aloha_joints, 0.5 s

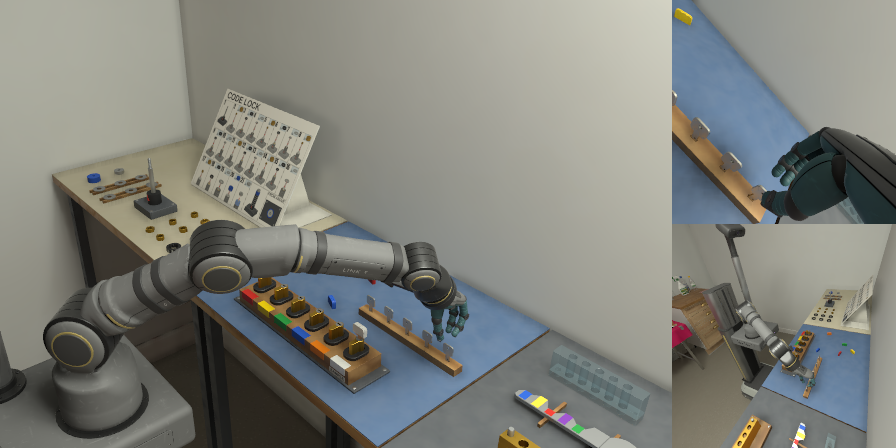R joints 47 51 23 58 5 43 -40, 598 -286 81, 0 0 -100, 100 2 0, 16, tips 13 24 105, 18 53 106, 4 53 105. Torso joints 513. Base. Camera -201 -900 823, 58 67 -47, 76 -65 1
[0.815, 0.891, 0.402, 1.015, 0.092, 0.746, -0.707, 0.20, 0.013, 0.024, 0.105, 0.018, 0.053, 0.106, 0.004, 0.053, 0.105, 0.513, 0.000, 0.000, 0.000]

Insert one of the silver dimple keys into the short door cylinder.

[0.807, 0.935, 0.398, 0.964, 0.090, 0.751, -0.715, 0.16, 0.013, 0.026, 0.105, 0.018, 0.052, 0.105, 0.004, 0.053, 0.105, 0.513, 0.000, 0.000, 0.000]
